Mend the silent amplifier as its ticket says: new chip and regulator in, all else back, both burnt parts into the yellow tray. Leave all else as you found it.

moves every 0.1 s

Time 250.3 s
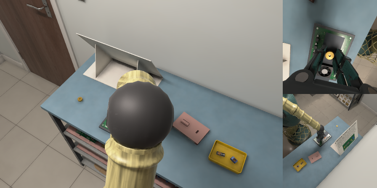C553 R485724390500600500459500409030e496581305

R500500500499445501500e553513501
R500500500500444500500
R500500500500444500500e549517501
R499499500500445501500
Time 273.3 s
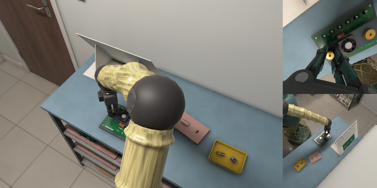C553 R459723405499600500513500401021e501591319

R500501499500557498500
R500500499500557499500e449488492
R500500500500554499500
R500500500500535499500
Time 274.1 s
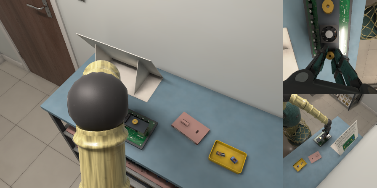C553 R459723405499600500425500434021e476586316

hold
hold
hold
R499500500500490499508
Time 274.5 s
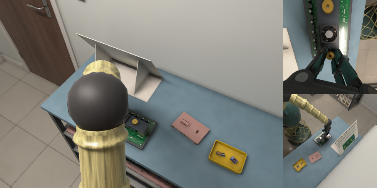C553 R459723405499600500426500433021e476586316

R499500499500479499500
R499500499500464500500e531505505
R500500500499451501500
R501500501499445501500e548512509
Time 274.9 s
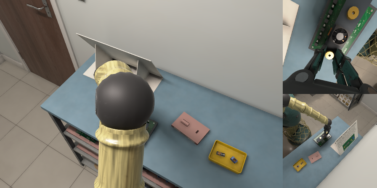C553 R459723405500600499477499403029e488588317

R500501500500444500500
R499500500500444500500e546516508
R499500499500444501500
R501500500500444501500e545522509
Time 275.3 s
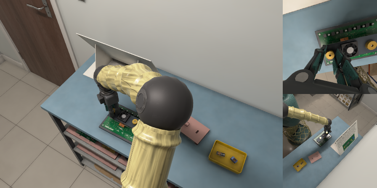C553 R459724405500600500559500419029e508595321

R501500500500444501500
R499500500499444500500e538525509
R499500500499445500500
R500500501500445500500e532526509
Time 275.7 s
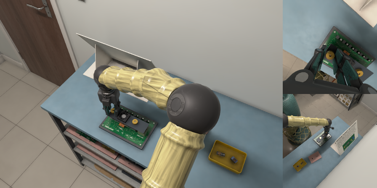C553 R459723405500600500598500480029e524605324

R500500500500444501500
R500500499499444501500e527526508
R500500500500444500500
R499500500500444500500e521525507
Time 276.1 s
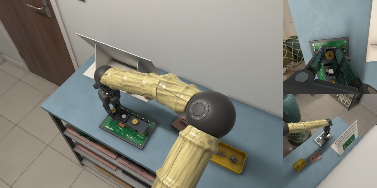C553 R459723405500600500573500568029e536616327

R499500500500444500500
R500500500500445501500e518525507
R500500500499446500500
R500500500499447500500e514522506
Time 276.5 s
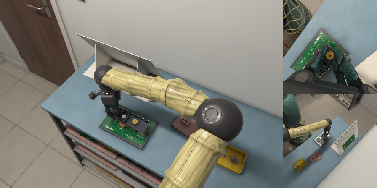C553 R459723405500600500499500600029e544626330

R499500500500447500500
R499500500500446501500e512521504
R500500500500447501500
R500501500500447500500e510520505
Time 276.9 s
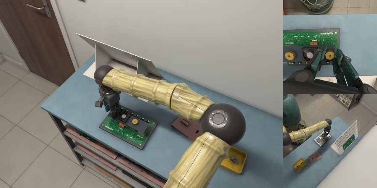C553 R459723405500600500427500568029e549635331

R499500500500447500500
R499500499499448500500e508518504
R500500500500448500500
R500500500500449500500e506516503
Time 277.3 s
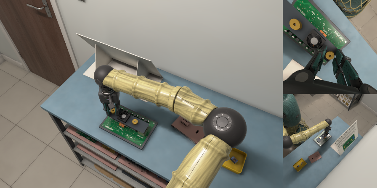C553 R459723405500600500400500495029e553643333

R499500500500449500500
R500500500499456500500e505513503
R500499500499475500500
R500500500500492500500
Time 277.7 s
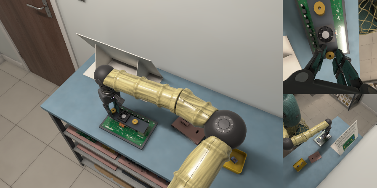C553 R460723405500600499415500447029e555648334

hold
hold
R500500500500502500490
R500500500500507500500
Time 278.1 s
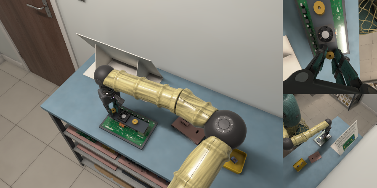C553 R459724405500600500415500448023e555648334

R500500500500525500500e498495499
R499500500500543500500
R499500500500551500500e494485497
R499500500500552499500e494485497
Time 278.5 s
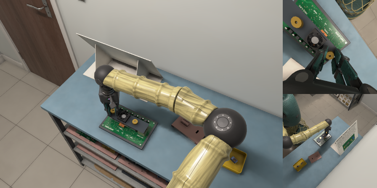C553 R459724405500600499400500509022e553643333

R499500500500552499500
R499500500501552499500e493483496
R499500500501552499500
R499500500500552500500e492483496
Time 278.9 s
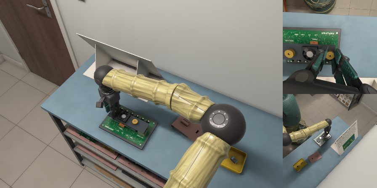C553 R459724405500600500437500578022e550636332

R499500500500552500500
R499500500500553499500e489481496
R499500500500554499500
R499500500500554499500e487479495
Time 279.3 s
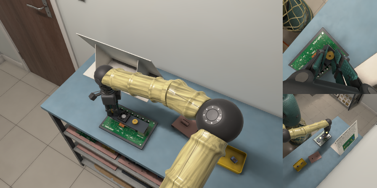C553 R459724405500600499512501599022e545628330

R499500500501555499500
R499500500501555499500e484478494
R499500500500555500500
R499500500500555500500e479476493
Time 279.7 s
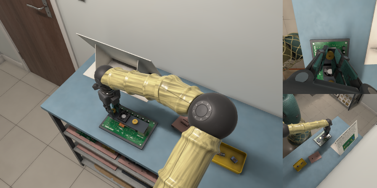C553 R459724405499600500582501558022e538618328

R499501500500557499500e476474493
R499501500500557499500
R499501500500557499500e471473492
R499500499500557499500
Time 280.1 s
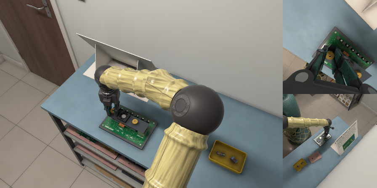C553 R459724405499600500597501476022e527607325

R499500499500557499500e466475492
R499500499500557499500
R499500499500557499500e460477492
R499500499500557499500
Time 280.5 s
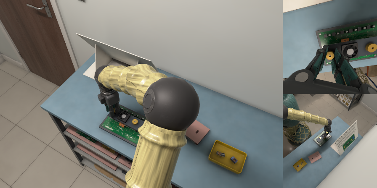C553 R459724405499600500554500416022e511596321

R499500499500557499500e454480492
R499500499500557499500
R499500499500557499500e451486492
R499500499499557499500
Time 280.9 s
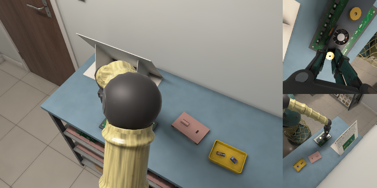C553 R459724405499600500460500408022e491588318

R499500499499554499500e451491493
R499500499500536499500
hold
R499500499500502499500
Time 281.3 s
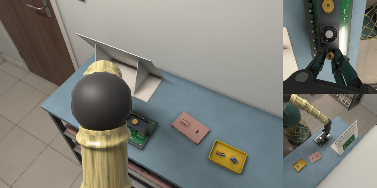C553 R459724405499600500425500433022e478586316

hold
hold
R499500500500500500500
hold
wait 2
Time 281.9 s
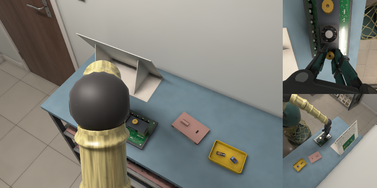C553 R459724405500600500425500434022e477586316

R500500500500490500508
R500500500499479500500
R500500500499464500500e532505505
R500500500500451501500
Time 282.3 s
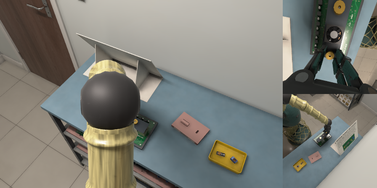C553 R459724405500600500449500414030e484587317

R500500499500445501500e548512508
R500500499500444500500
R499500500500444500500e546518509
R499500500499444501500
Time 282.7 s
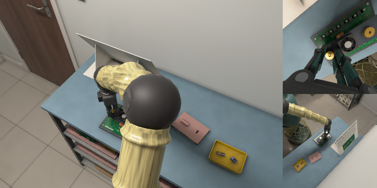C553 R459724405500600500530500405030e504593320

R501500501499444501500
R500500501500444501500e540523509
R498500500500444501500
R500500499500444500500e535526509
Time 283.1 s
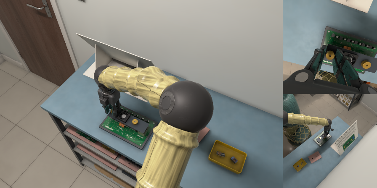C553 R459724405500600500591500459030e522603324

R500500500500444500500
R500500500500444500500e529526508
R499500500499444500500
R500500500499444500500e524526507
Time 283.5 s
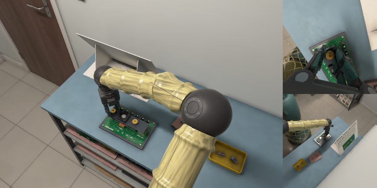C553 R459724405500600500591500543030e534614327

R500500500500446501500
R500500499500447501500e520524506
R499500499500447500500
R499501500500446500500e514522506
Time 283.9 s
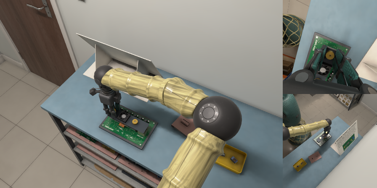C553 R459724405500600500541500591030e543624329

R500500500499446500500
R500500500499447500500e512522506
R499500500500447500500
R500500500500447501500e511520504
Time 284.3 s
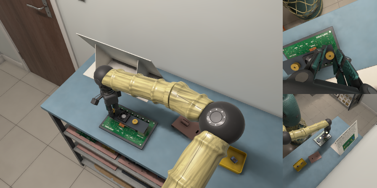C553 R459724405500600500453500588030e548633331

R500499500500446501500e510520504
R500500500500447500500e508519505
R499500500500447500500
R499500500500448500500e506516504
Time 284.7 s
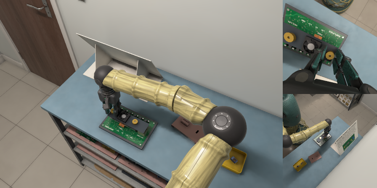C553 R459724405500600500404500527030e552641333

R500500500499449500500
R500501500499449500500e505516504
R500500500500454500500
R499500499500472500500
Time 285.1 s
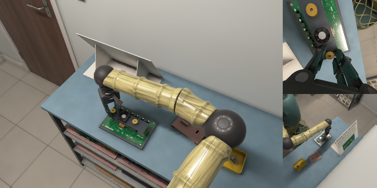C553 R459724405500600500411500454030e554647334

hold
hold
hold
R500499500500502500489
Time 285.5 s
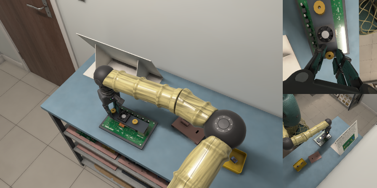C553 R459724405500600500415500447030e554647334

R500499500500507500500e501502500
R500500500500525500500
R500501500500543500500e496489498
R499501500500551500500
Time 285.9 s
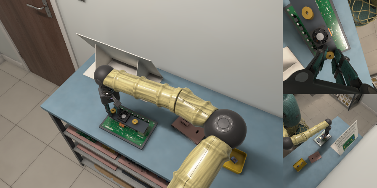C553 R459723405500600500402500480023e554645334

R499501500501552500500e495486497
R499501500501552499500
R499501500500552499500e492484497
R499501500500552499500
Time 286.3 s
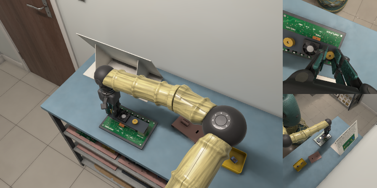C553 R459724405500600500417500555023e551638332

R500501500500552500500e490483497
R500501500500552500500e491484497
R499501500500552499500
R499501500500552499500e488481496
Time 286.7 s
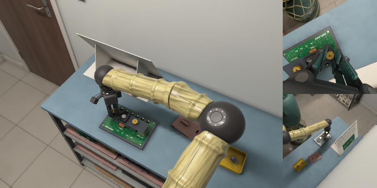C553 R459723405499600500480500598023e547630330

R499501500500553499500
R499501500500554499500e486480495
R499502500500554499500
R499502500500554499500e482477495
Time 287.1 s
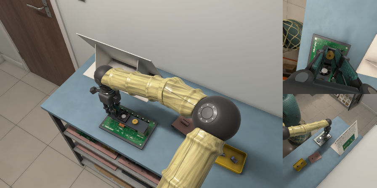C553 R459723405500600500558500581022e541621328

R499502500500554499500
R499502500500555499500e478476494
R499502500500556499500
R499502500500556499500e473475493
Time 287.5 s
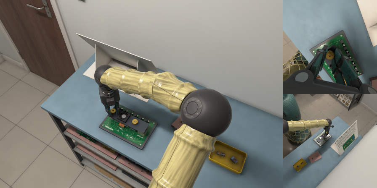C553 R459723405499600499599501512022e531611326

R499502500501557499500
R499502500500557499500e465474492
R499502500500557498500e463475492
R499502500500557498500
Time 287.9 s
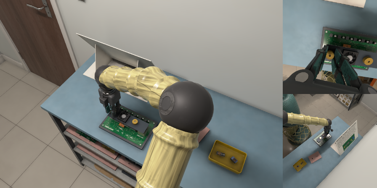C553 R459723405499600500573501432022e518600322

R499502500500557499500e456477492
R499502500500558499500
R500501500500557499500e453482492
R499500500500557499500
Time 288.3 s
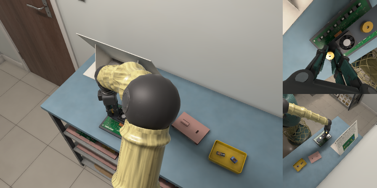C553 R459724405499600500496500400021e499591319

R500500500500557499500e451487492
R499500500500556498500
R500500500500540498500e464493495
R500500500500516499500
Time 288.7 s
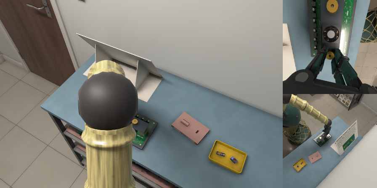C553 R459724405500600500428500431021e480587317

R500500500500503500500
hold
R500500500500499499508
R499500500500493500500
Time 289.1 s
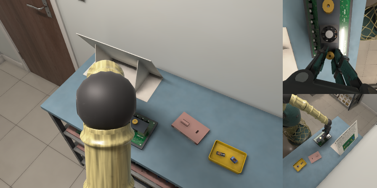C553 R459724405500600499426500433023e480587317

R499500500500485500500
R500500499500470500500
R500500499500454500500e539508505
R500500500500446501500
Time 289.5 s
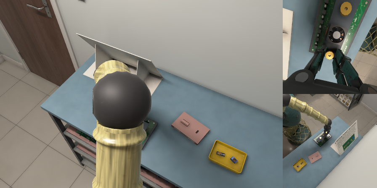C553 R459724405500600500452500412029e490588318

R501500501500444501500e548515508
R500500500500444501500
R500500500500444500500e544520509
R500500500500444500500
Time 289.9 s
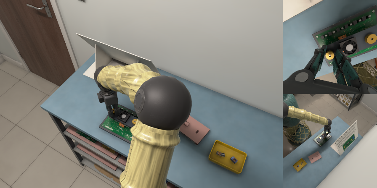C553 R459724405500600500544500410029e510596321

R500501500499445501500e539524510
R499500500499445501500e538525510
R499500500500444500500e535526509
R500500500500444500500
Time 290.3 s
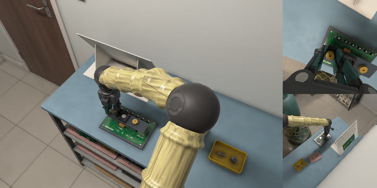C553 R459724405500600500597500474029e526606325

R500500500500444500500e528526508
R499500500500444501500
R500501499499445501500e523526507
R500500500499445500500e521525507
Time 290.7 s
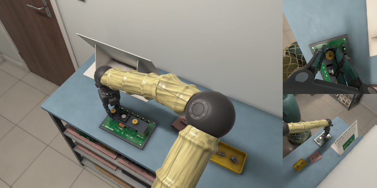C553 R459724405500600500589500546029e537617327

R499500500500446500500
R499500500500447500500e517522506
R499500499500447500500
R500500500500446500500e514522505
